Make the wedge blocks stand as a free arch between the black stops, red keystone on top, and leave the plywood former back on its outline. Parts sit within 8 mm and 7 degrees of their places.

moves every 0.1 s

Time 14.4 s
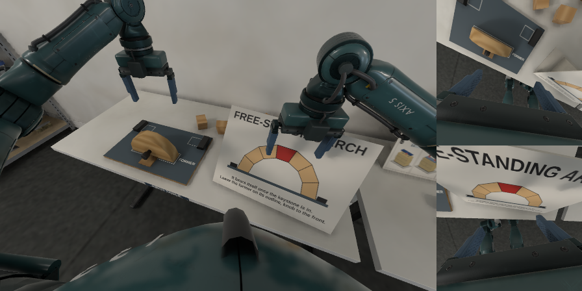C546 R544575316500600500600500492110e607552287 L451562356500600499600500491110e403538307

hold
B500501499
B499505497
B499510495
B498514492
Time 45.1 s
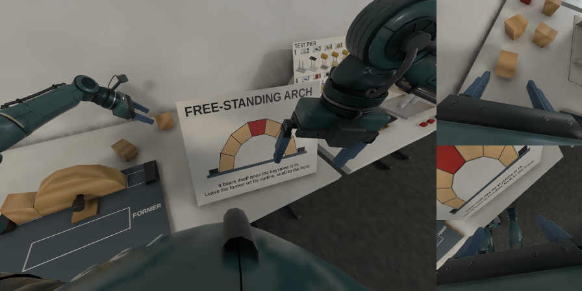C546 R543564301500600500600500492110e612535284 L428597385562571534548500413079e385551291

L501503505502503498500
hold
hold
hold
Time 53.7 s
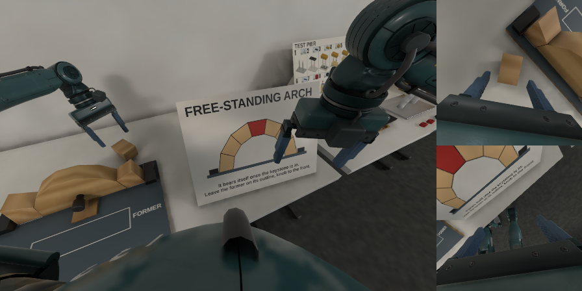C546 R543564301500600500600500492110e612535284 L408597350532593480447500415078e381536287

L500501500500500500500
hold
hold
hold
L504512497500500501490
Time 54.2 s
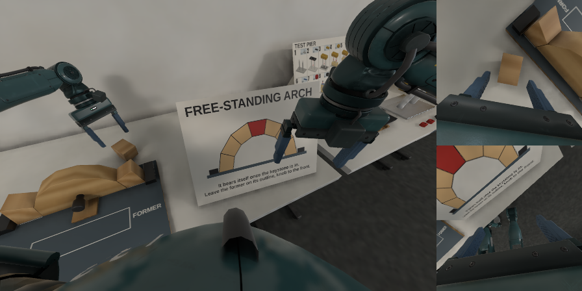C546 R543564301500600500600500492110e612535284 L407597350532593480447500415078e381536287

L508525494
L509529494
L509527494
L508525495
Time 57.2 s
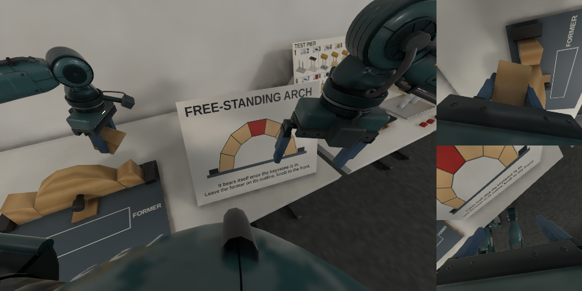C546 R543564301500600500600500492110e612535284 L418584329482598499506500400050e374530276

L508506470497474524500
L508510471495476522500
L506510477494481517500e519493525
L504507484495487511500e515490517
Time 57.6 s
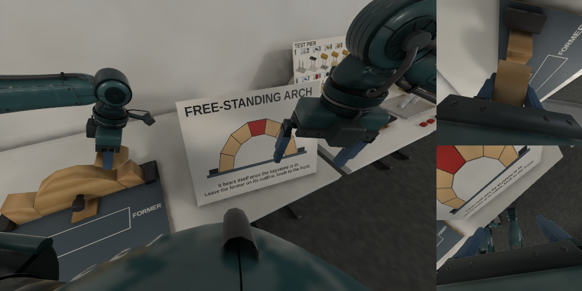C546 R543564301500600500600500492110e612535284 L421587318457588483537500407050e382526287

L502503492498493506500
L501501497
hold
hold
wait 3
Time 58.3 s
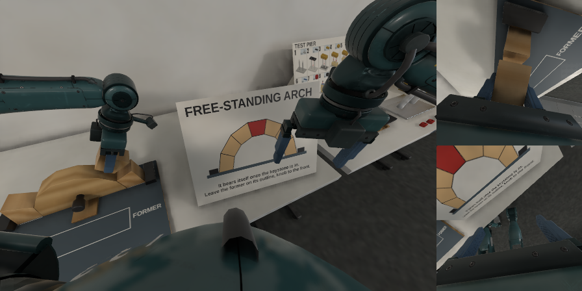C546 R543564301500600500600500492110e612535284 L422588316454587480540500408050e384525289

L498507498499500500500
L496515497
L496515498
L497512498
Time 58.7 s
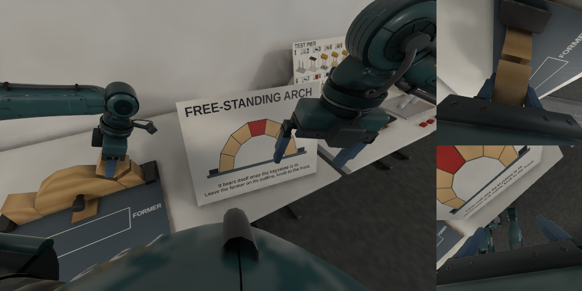C546 R543564301500600500600500492110e612535284 L420593316454587479540499408050e383527289

L498509499
L499506500
L500503500
hold
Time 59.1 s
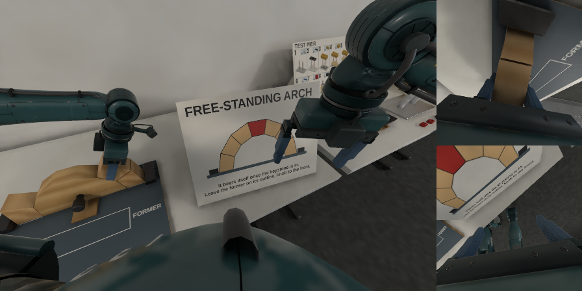C546 R543564301500600500600500492110e612535284 L420596315454587479540499408050e383528289

hold
hold
hold
L500500500500500500522
hold
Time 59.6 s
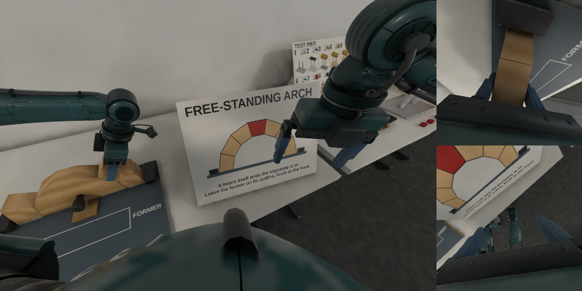C546 R543564301500600500600500492110e612535284 L420596315454587479540499408058e383528289

hold
hold
hold
hold
L504493502
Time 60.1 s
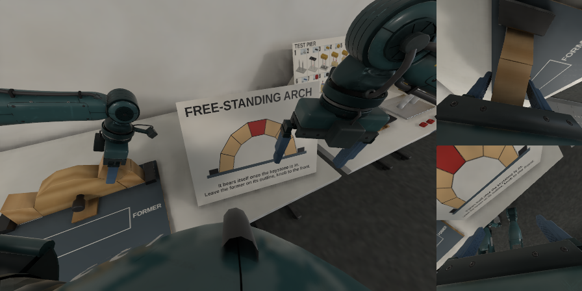C546 R543564301500600500600500492110e612535284 L420596315454587479540499408072e383528289

L509481504
L514472506500500500507e508485506
L515470508e513478508
L517479519500504499500e519479513
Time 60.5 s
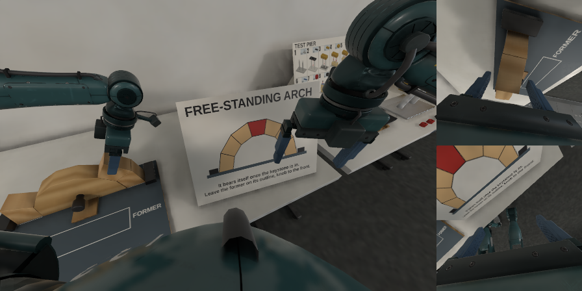C546 R543564301500600500600500492110e612535284 L425585318455587480540500408079e387522292

L519494535500509499500e525488520
L521507548500513498500e531499526
L524513555501516497500e533503526
L528512556501522496500e534504524
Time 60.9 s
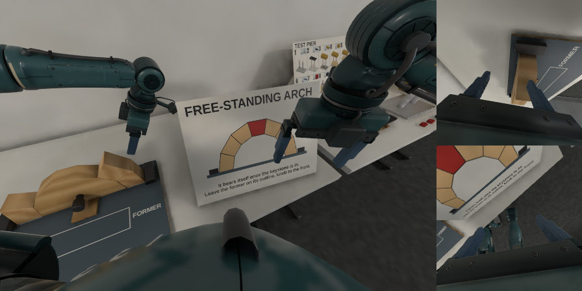C546 R543564301500600500600500492110e612535284 L433586334454588486526498404079e399519302

L535510553501530495500e533505521
L541507548501536494500e529504516
L544504540500540494500e523507512
L545502535499542493500
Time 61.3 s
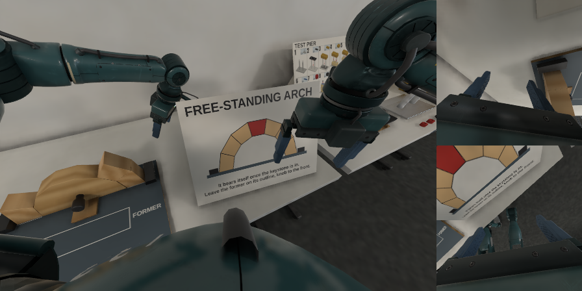C546 R543564301500600500600500492110e612535284 L448589356460591506481498402079e413521310

L546501533498543493500
L547501532497543494500
L547501530496543495500
L545501529495542496500
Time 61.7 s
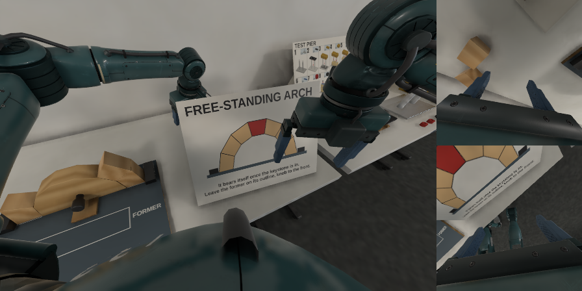C546 R543564301500600500600500492110e612535284 L471590372481596522421499439079e422525314

L543500527495540496500e531509508
L536500522496534497500
L525501515497524498500
L514501509498514499500
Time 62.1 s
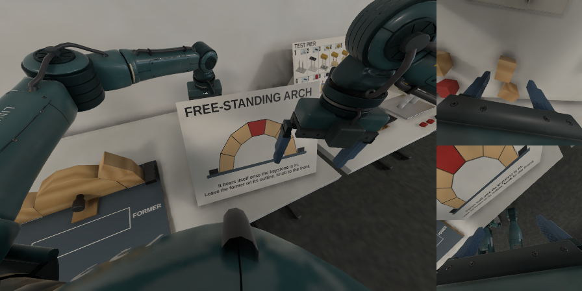C546 R543564301500600500600500492110e612535284 L486590381497598521401500484079e435529317

L506501504
hold
L500500500
hold
hold
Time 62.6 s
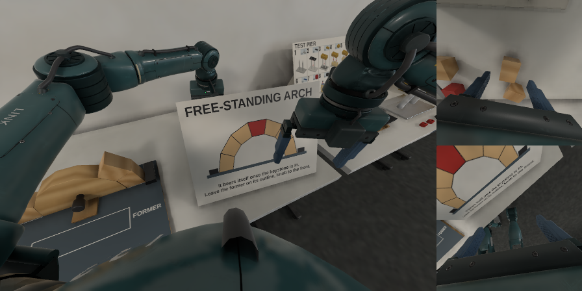C546 R543564301500600500600500492110e612535284 L488590382498598520401500489079e437530317

Le501493499
Le504487499
L501499500e505484498
Le506483497
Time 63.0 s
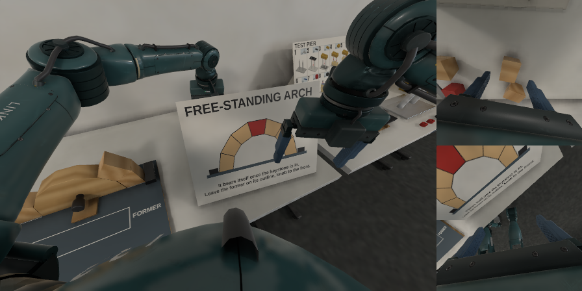C546 R543564301500600500600500492110e612535284 L488590382498598520401500489079e438526316

Le507483497
Le508483496
L500499500500501500500e508484496
L500499500e509486496
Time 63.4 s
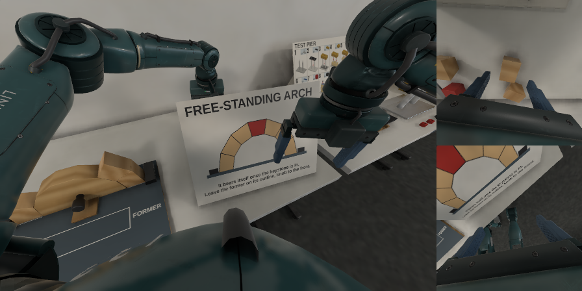C546 R543564301500600500600500492110e612535284 L488590382498598520401500489079e442518315

L500499501500500500500e507492498
hold
hold
L498515503500500500490e498514504
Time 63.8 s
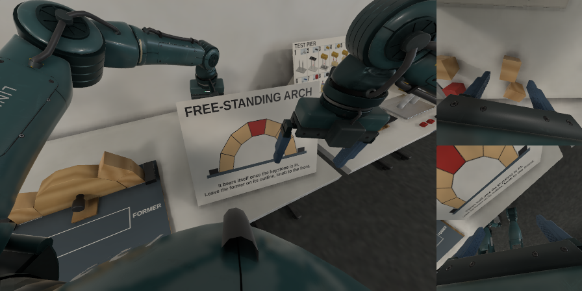C546 R543564301500600500600500492110e612535284 L488590382498598520401500489079e443516314

L497528507500499500500e498528507
L497533509e500531506
L498529507
L500526505
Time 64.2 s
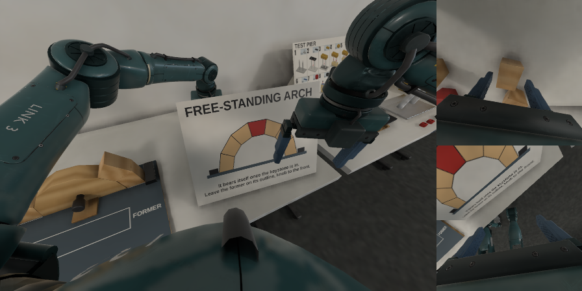C546 R543564301500600500600500492110e612535284 L487603385498598520401500488069e444528317

L500523505
L500514503
hold
hold
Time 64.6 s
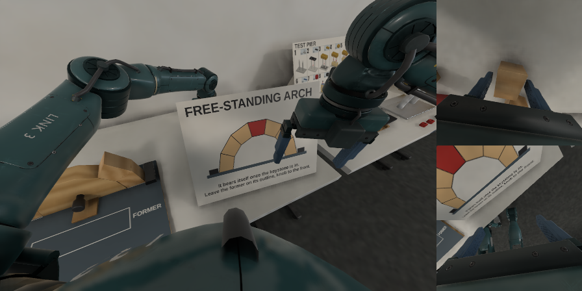C546 R543564301500600500600500492110e612535284 L487609386498598520401500488069e445533317

L499500501501500500460
L499500501501500500460
L500500500500500500460
L500500500500500500460
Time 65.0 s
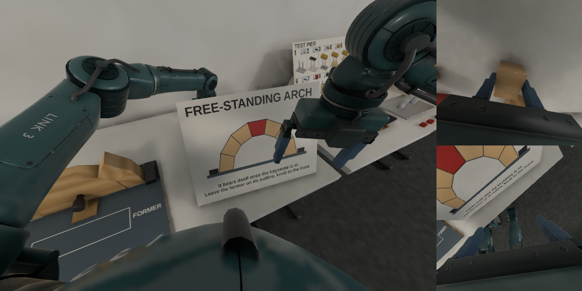C546 R543564301500600500600500492110e612535284 L487609387498598521401500488052e445533317

L500500500500500500460
L500500500500500500490
L500500500500500500490
L500500499500500500490
hold
L500500500
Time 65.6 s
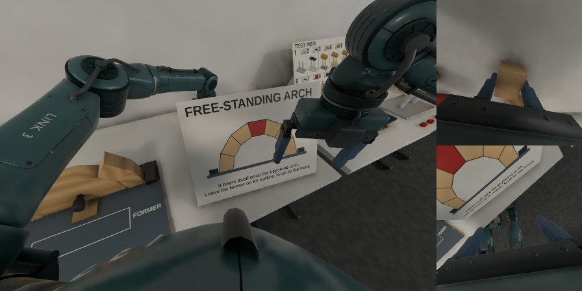C546 R543564301500600500600500492110e612535284 L487609386498598521401500488049e445533317

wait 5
L501500501
hold
hold
hold
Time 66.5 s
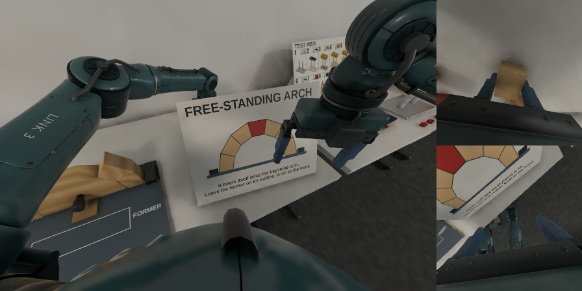C546 R543564301500600500600500492110e612535284 L487609387498598521401500488049e445533317

R500500500500500500468 L499487499499499500500
L496473497497497500500
L486466490492488498500
L475469482486479496500e484483498
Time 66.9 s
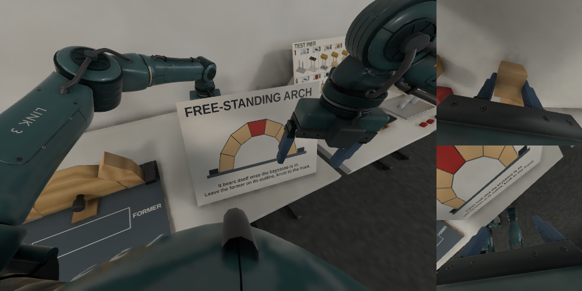C546 R543564301500600500600500492092e612535284 L484600385497599515402500480049e443528317

L467468476482471494500e476482496
L463466472480466491500e466484495
L463465471480465487500e455487492
L463465472481465484500e447489487
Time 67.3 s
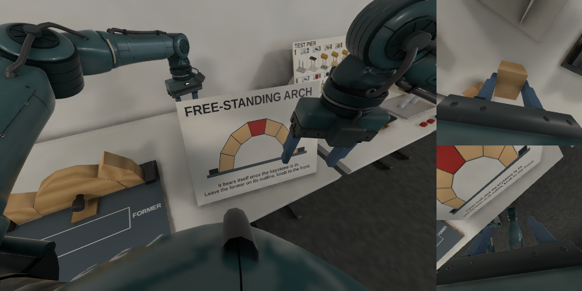C546 R543564301500600500600500492078e612535284 L469585374510599489422501437049e428521314

L464465474483465482500e442491481
L465464476486465481500e437494473
L467465478489466480500e437497467
L469467480491468480500e440501461
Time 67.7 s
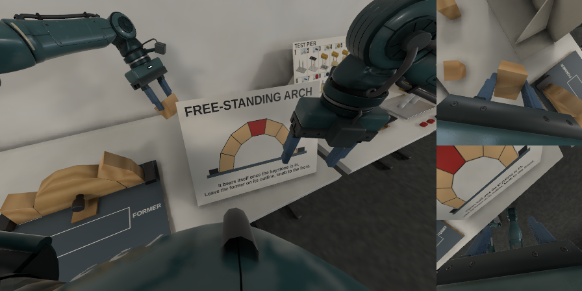C546 R543564301500600500600500492078e612535284 L454570363545588484465501407049e401518303

L476475485494476484500e455503465
L484482491497484489500
L493491496499492494500
L498497499
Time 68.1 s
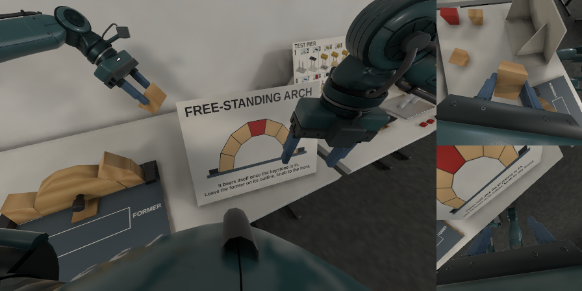C546 R543564301500600500600500492078e612535284 L447562359562578494490500400049e387519291

hold
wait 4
B500499501
B499497505
B498494510
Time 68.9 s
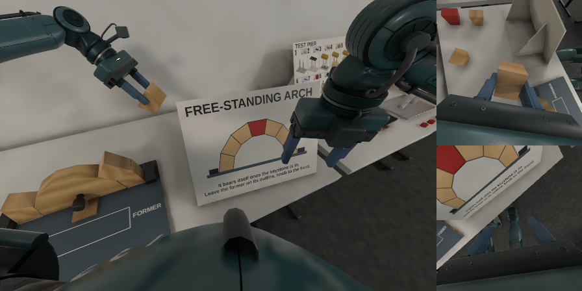C546 R543564301500600500600500492078e612535284 L447562359563578494490500400049e387519291

B497491515
B496488520
B495485526
B494482530
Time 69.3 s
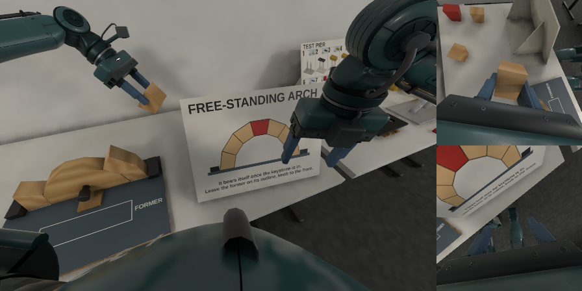C546 R543564301500600500600500492078e612535284 L447562359563578494490500400049e387519291

B493480535
B492477539
B492474543
B491472548
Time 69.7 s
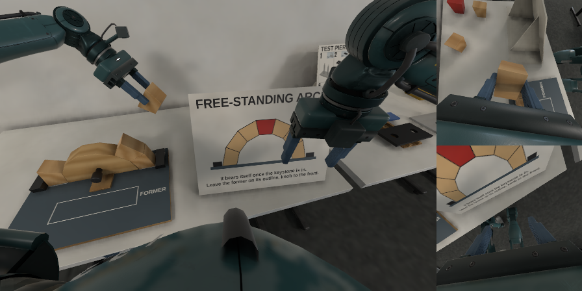C546 R543564301500600500600500492078e612535284 L447562359563578494490500400049e387519291

B491470551
B490468554
B490466557
B490464560
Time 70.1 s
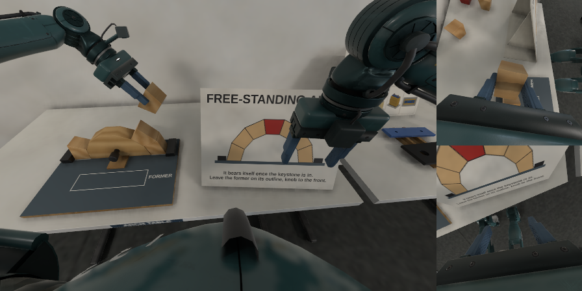C546 R543564301500600500600500492078e612535284 L447562359563578494490500400049e387519291

B489463562
L500500500 B489463563
B489461565
B488461566
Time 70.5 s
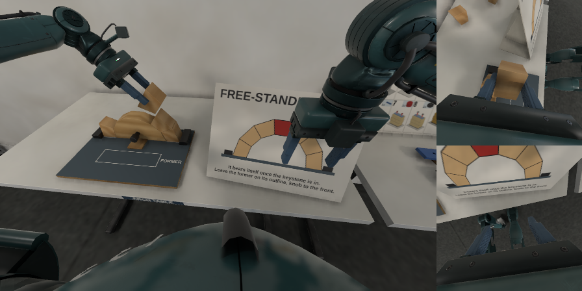C546 R543564301500600500600500492078e612535284 L447562359563578494490500400049e387519291

B488460567
B488460567
B489460567
B489460567
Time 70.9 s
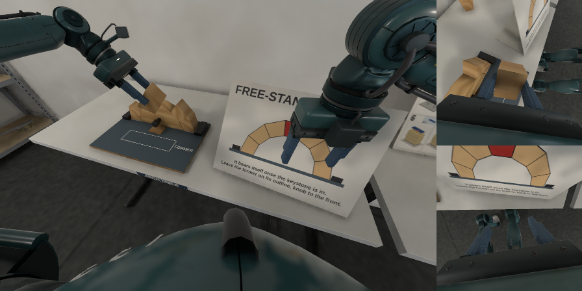C546 R543564301500600500600500492078e612535284 L447562359563578494490500400049e387519291

B489461565
B489463563
B489463562
B489465560
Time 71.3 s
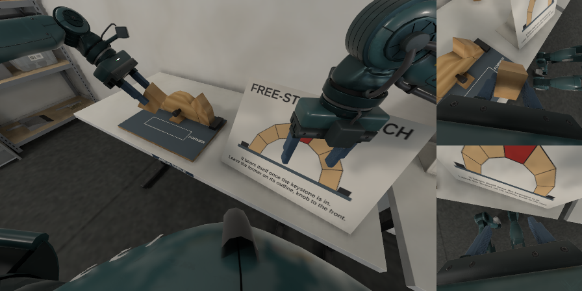C546 R543564301500600500600500492078e612535286 L447562359563578494490500400049e387519288

B489466558
B490468554
B491470551
B491472548
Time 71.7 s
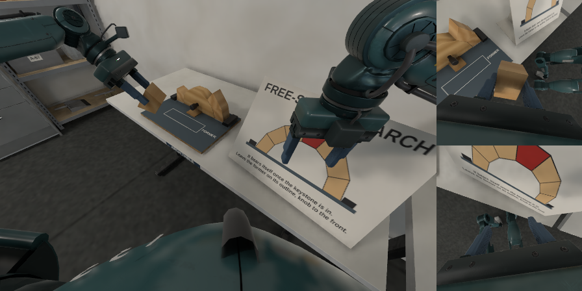C546 R543564301500600500600500492078e612535284 L447562359563578494490500400049e387519291

B492474544
B493476539
B493479535
B494482531
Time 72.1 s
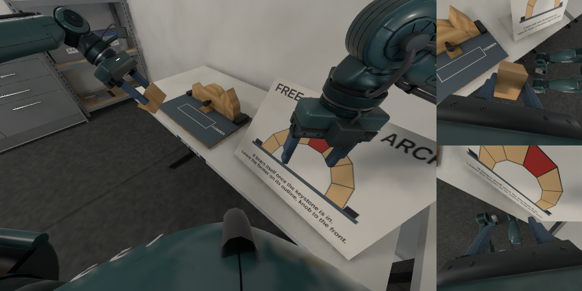C546 R543564301500600500600500492078e612535285 L447562359563578494490500400049e387519289

B495485525
B496488521
B497491516
B498494510
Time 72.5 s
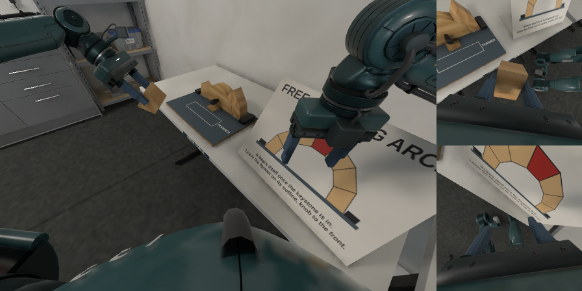C546 R543564301500600500600500492078e612535284 L447562359563578494490500400049e387519291

B499497505
hold
hold
hold
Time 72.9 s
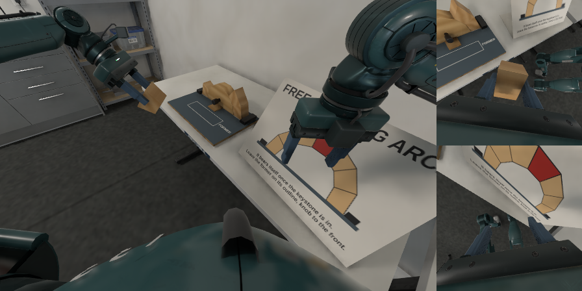C546 R543564301500600500600500492078e612535284 L447562359563578494490500400049e387519291

hold
R510494506500511500500e508487490
R521486513501522500500e515475480
R532479519502533500500e518469472
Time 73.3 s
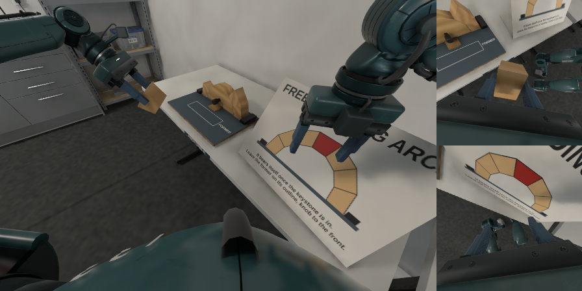C546 R549560304501600501595500470078e615530280 L447562359563578494490500400049e387519291

R539476523502541499500e516468470
R542473525501545499500e512474474
R543473525501545499500e507477479
R544473526501545498500e503477483
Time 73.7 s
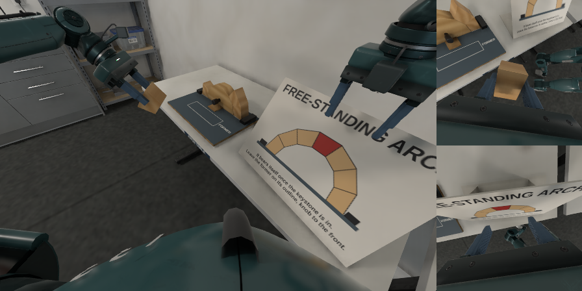C546 R565550314502600501562500422078e621518269 L447562359563578494490500400049e387519291

R544473526501546498500e498474486
R543473525501546498500e494472490
R543474525500545497500e489470495
R543475524500545497500e486470498
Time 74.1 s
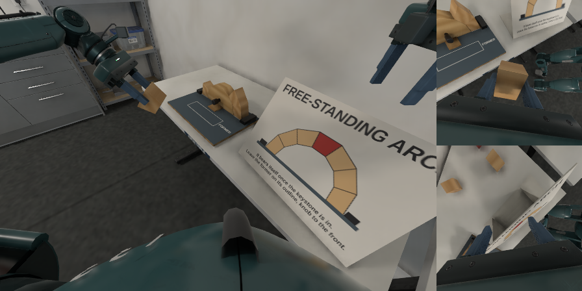C546 R587537327506600498489499401078e618506264 L447562359563578494490500400049e387519291

R542480523500546497500e486479504
R539496517499546497500e492493506
R536515511498545498500e499504505
R534534504498545498500e507513500
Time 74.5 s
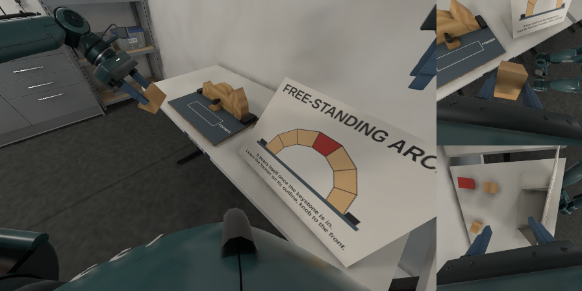C546 R604538333506600492427499431078e615502266 L447562359563578494490500400049e387519291

R532547499498545498500e513519495
R530553497498545498500e515524495
R530553497498546499500
R530553496498546499500
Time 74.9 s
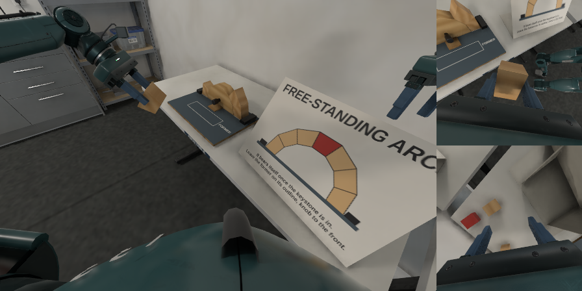C546 R615558332501599487401499485078e621511264 L447562359563578494490500400049e387519291

R529553496498546500500
R529553497498546500500
R530552498498545500500
R528549498498543501500
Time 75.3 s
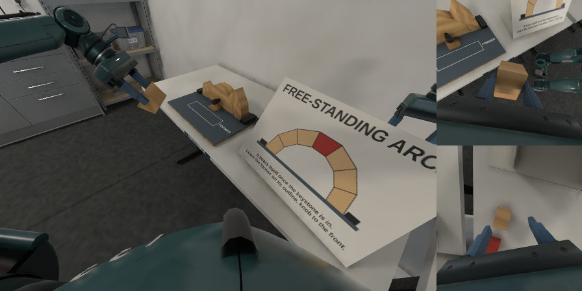C546 R630584331490599487419500559078e624521264 L447562359563578494490500400049e387519291

R525545498499540501500e505523500
R520534499500530500500e505523499
R513522499500519500500
R506510500500510500500
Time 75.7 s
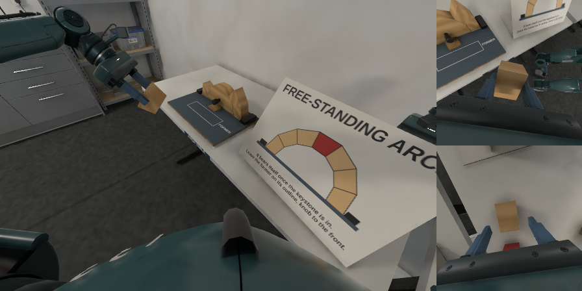C546 R637597331485598490447500585078e626530264 L447562359562578494490500400049e387519291

hold
R500500500
hold
hold
R497512497500500500490
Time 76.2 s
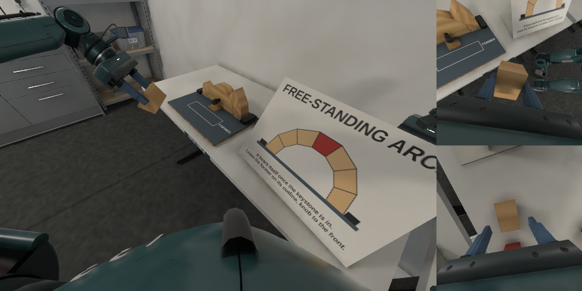C546 R637598331485598491449500586076e626530264 L447562359563578494490500400049e387519291

R495524494500501500500
R495528495
R495526497
R496524498
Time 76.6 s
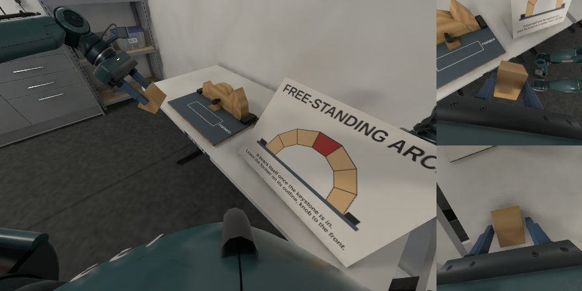C546 R635610328485598491450500587068e627534263 L447562359563578494490500400049e387519291

R497521498
R498512499
R499504500
hold
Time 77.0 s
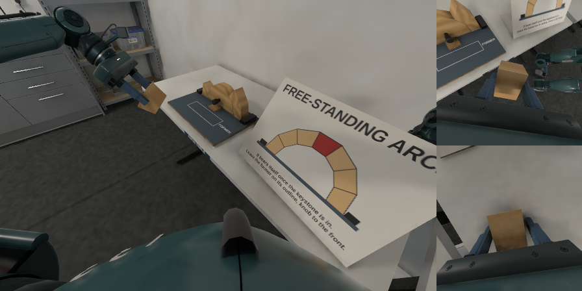C546 R634614328485598491450500587068e627536263 L447562359563578494490500400049e387519291

R500500500500501500460
R500499500500501500460
R500499500500500500460
R500500500500499500460
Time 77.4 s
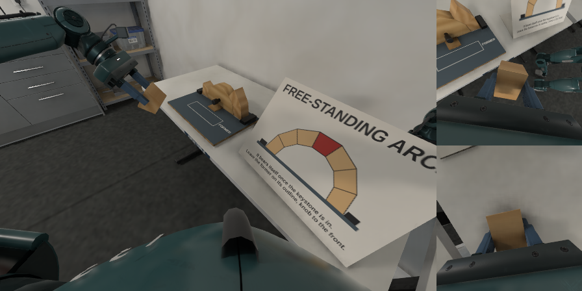C546 R634614328485598491451500587050e627536263 L447562359563578494490500400049e387519291

R500500500500500500490
R500500500500500500490
R500500500500500500490
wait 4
R499487500 L507511499
R497472500501498500500 L513522498
